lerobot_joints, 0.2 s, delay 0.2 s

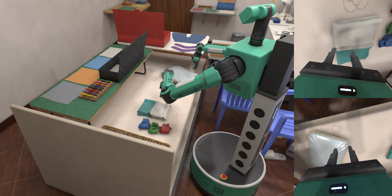R joints 53 44 -59 86 63 -83 8, 664 -307 231, 13 7 -99, -45 89 0, 36. L joints 49 21 -67 77 41 -93 61, 631 153 125, 7 21 -98, -21 96 19, 50. Torso joints 549. Base. Camera -406 1269 1150, 61 -55 -57, -67 -75 0
{"right_j1.pos": 53.5, "right_j2.pos": 43.7, "right_j3.pos": -58.9, "right_j4.pos": 85.6, "right_j5.pos": 63.2, "right_j6.pos": -83.4, "right_j7.pos": 7.6, "right_grip.pos": 33, "left_j1.pos": 48.8, "left_j2.pos": 21.4, "left_j3.pos": -66.7, "left_j4.pos": 77.3, "left_j5.pos": 41.1, "left_j6.pos": -92.9, "left_j7.pos": 61.0, "left_grip.pos": 45, "t1.pos": 548.6, "forward.pos": 0.0, "left.pos": 0.0, "turn_left.pos": 0.0}

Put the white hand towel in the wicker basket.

{"right_j1.pos": 53.5, "right_j2.pos": 43.7, "right_j3.pos": -58.9, "right_j4.pos": 85.6, "right_j5.pos": 63.2, "right_j6.pos": -83.4, "right_j7.pos": 7.6, "right_grip.pos": 33, "left_j1.pos": 45.5, "left_j2.pos": 15.3, "left_j3.pos": -66.8, "left_j4.pos": 69.2, "left_j5.pos": 35.6, "left_j6.pos": -92.4, "left_j7.pos": 73.6, "left_grip.pos": 45, "t1.pos": 548.7, "forward.pos": 0.0, "left.pos": 0.0, "turn_left.pos": 0.0}
